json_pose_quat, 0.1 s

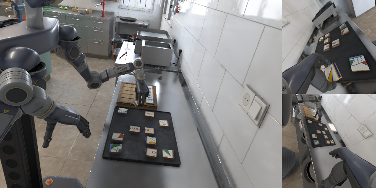R 243 -318 274, 0 0 -100, 74 67 0, 96, tips 15 -12 123, 21 106 124, 4 106 125, -13 107 122, -28 104 102. L 480 322 70, 2 -4 -100, -35 93 -4, 51, tips 15 -13 124, 23 -79 125, 7 -79 125, -10 -41 57, -21 -40 52. Base. Camera 434 -831 715, 4 89 -45, 99 2 12
{"right": {"position": [0.243, -0.318, 0.274], "rotation": [0.002, -0.408, -0.913, 0.001], "gripper": 0.096, "thumb": [0.015, -0.012, 0.123], "index": [0.021, 0.106, 0.124], "middle": [0.004, 0.106, 0.125], "ring": [-0.013, 0.107, 0.122], "little": [-0.028, 0.104, 0.102]}, "left": {"position": [0.480, 0.322, 0.070], "rotation": [0.005, -0.179, 0.984, -0.022], "gripper": 0.051, "thumb": [0.015, -0.013, 0.124], "index": [0.023, -0.079, 0.125], "middle": [0.007, -0.079, 0.125], "ring": [-0.010, -0.041, 0.057], "little": [-0.021, -0.040, 0.052]}, "base": [0.000, 0.000, 0.000]}

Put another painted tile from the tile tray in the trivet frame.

{"left": {"position": [0.485, 0.346, 0.073], "rotation": [0.011, -0.300, 0.953, -0.032], "gripper": 0.037, "thumb": [0.016, -0.028, 0.122], "index": [0.023, -0.071, 0.125], "middle": [0.006, -0.070, 0.123], "ring": [-0.010, -0.042, 0.057], "little": [-0.021, -0.041, 0.052]}}
